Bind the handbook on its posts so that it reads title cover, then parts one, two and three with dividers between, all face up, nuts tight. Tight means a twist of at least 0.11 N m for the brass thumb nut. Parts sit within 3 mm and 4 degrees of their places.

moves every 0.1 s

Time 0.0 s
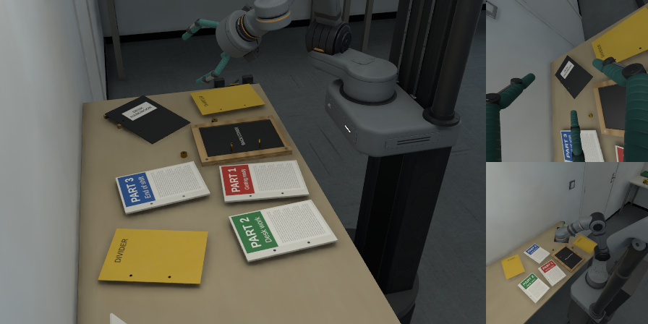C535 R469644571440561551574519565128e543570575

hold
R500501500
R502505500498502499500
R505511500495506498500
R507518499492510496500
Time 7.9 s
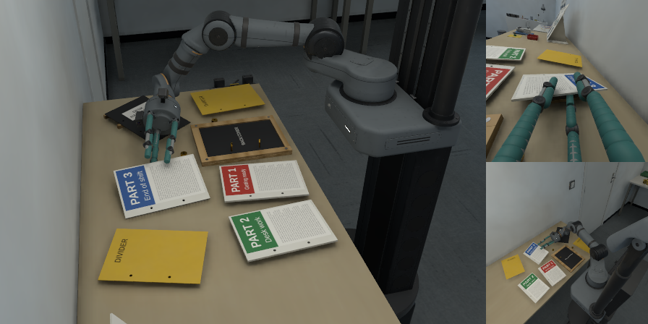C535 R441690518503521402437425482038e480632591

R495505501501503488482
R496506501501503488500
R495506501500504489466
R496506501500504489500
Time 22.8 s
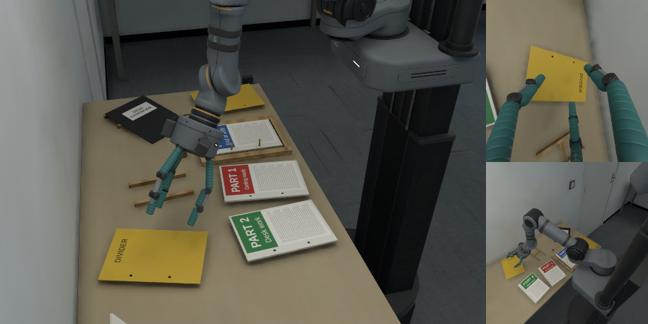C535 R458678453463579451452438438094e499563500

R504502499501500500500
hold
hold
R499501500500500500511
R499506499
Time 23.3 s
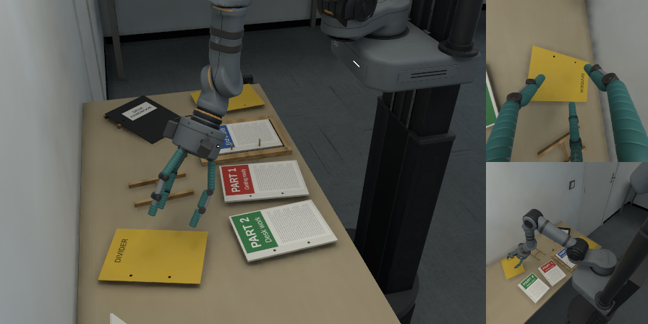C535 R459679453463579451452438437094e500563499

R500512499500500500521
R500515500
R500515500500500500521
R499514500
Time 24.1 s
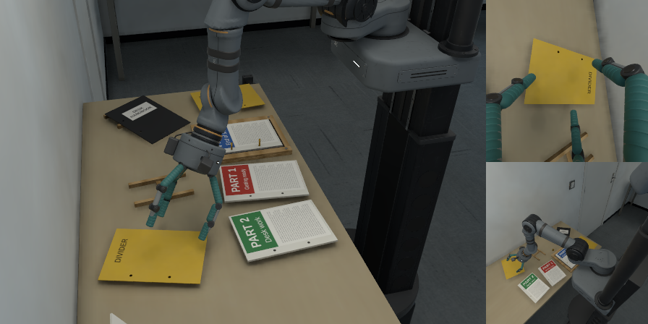C535 R459689453463579451452439437126e497572497

hold
hold
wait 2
R501509500
R501517500
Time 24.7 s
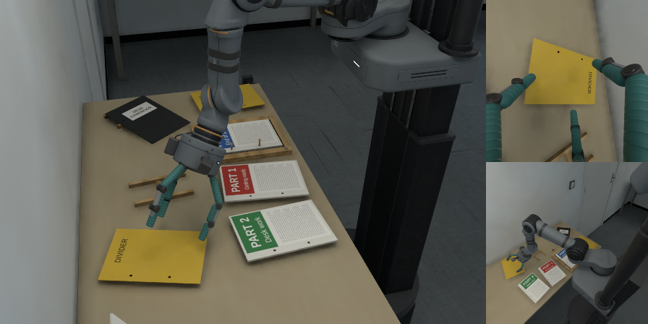C535 R459690453463579451452439437126e497574497

R501517501499501501500
R501512501
R501507500499500502500
R500505499499498503500
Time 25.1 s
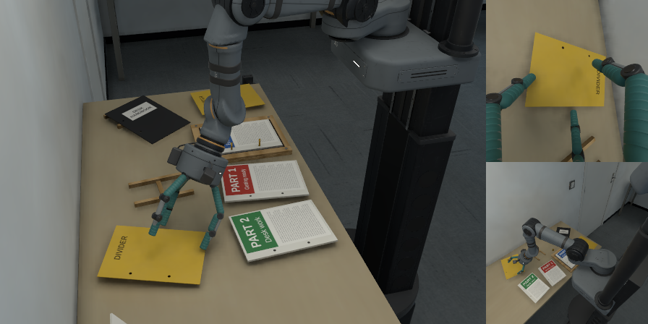C535 R459696453461577450453437438126e496580496

hold
hold
R500500500
hold
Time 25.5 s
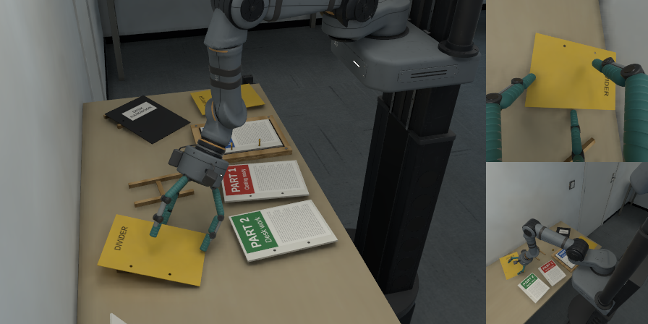C535 R459696453461577449455436438126e496581496

hold
R500499499495496503500
R501498497491492506500
R501498499489492507500
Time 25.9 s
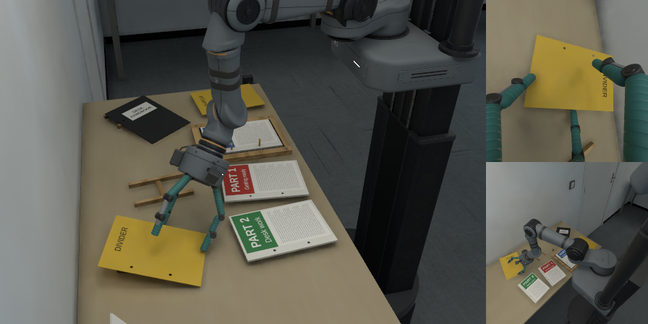C535 R460696453461571442461430440126e493584499

R501497499488492507500
R502497500488492507500
R502498500488492507500
R501498500487493507500
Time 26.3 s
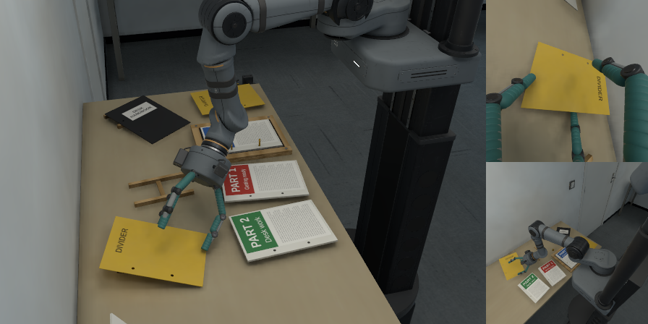C535 R461695452462556426476417450126e487594507

R501498500486493506500e493531525
R501498501486493506500
R501497502487494505497
R498494503488499499500
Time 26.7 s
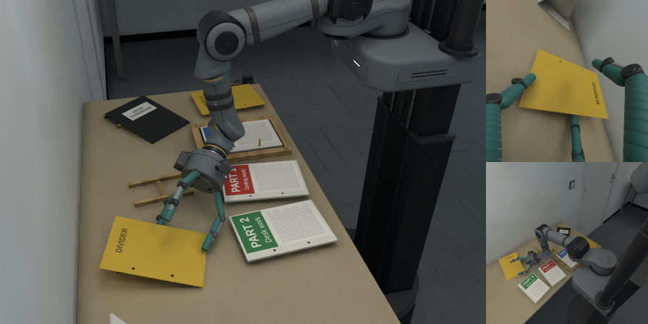C535 R461693452465537414487407466126e485607516

R495491504488503492484
R494491504489504490500
R493494506491504490477
R492495507491503491500
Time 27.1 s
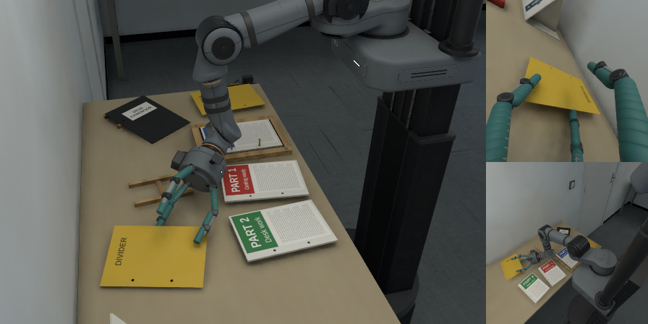C535 R459690454465527410472406482104e483611521

R492496508491503491480
R492497508492503490500
R493498506494503490478
R493499505495503489500
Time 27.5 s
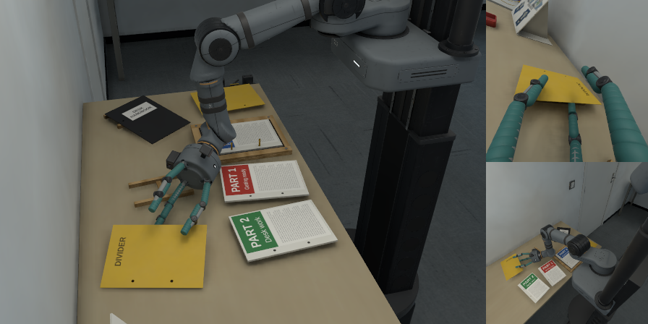C535 R455689458464522409458409495077e482613526

R493501504495503489481
R493502505496503489500
R494503505496503489478
R494504504496503489500
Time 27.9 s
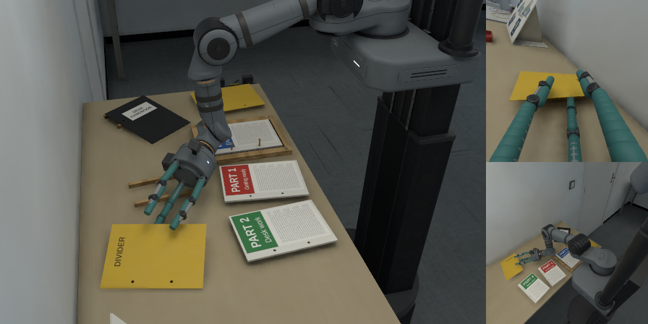C535 R452689460464521409443418503052e481614528

R495505503495503489481
R495505503495503489500
R496506503496503489478
R496506503496503489500
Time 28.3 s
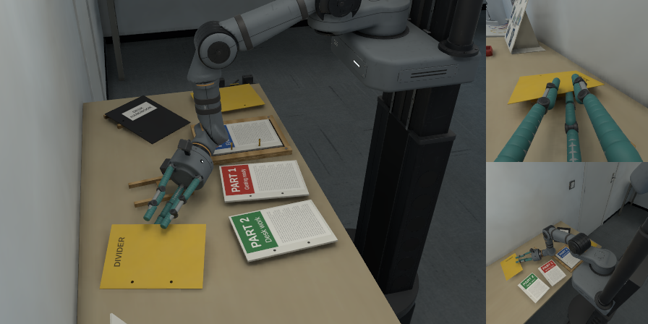C535 R450692461464521409430430512027e481617530

R496506502496503489473
R497507502496503489500
R498507501496502490500
R498504500498501494500
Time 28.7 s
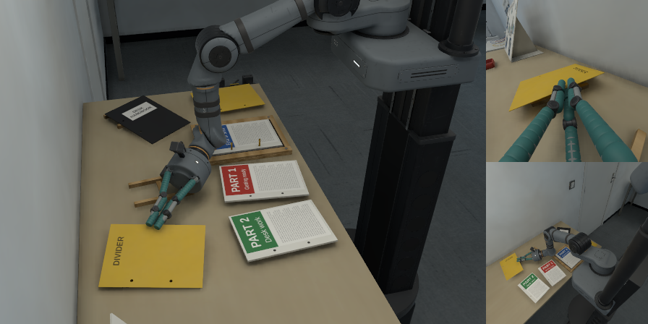C535 R449695462464521409420443519007e482620531

hold
R500498500
R501496500
R500492500
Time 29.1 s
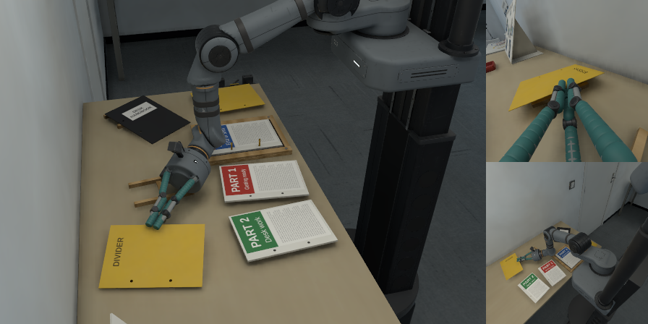C535 R449694462464522409419445519005e482619531

R500488500
R500485500
R500484500499500500500
R500490500
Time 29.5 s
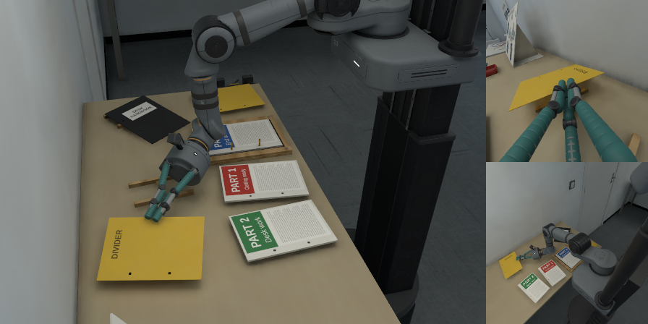C535 R449688462464522409419445519005e480613530

hold
hold
hold
R505499514500499500500
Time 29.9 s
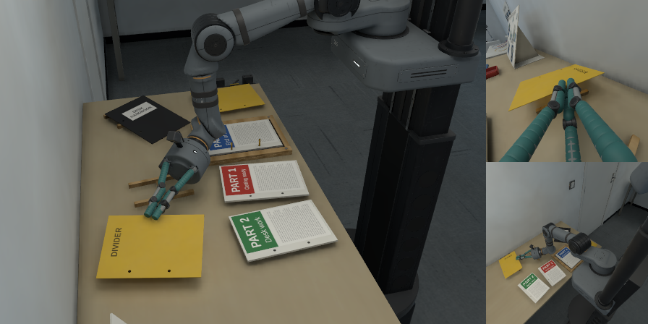C535 R449687462464521409419445519005e480613530

R510499530499498500500
R513499543498498500500
R515499548498497500500
R515499549499496500500
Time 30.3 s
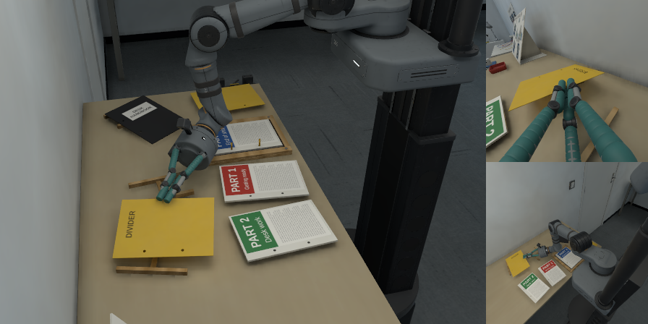C535 R454687478466520408418445518005e476613547

R516499549499496500500
R516499550498496500500
R517499549498496500500
R517500550499496500500
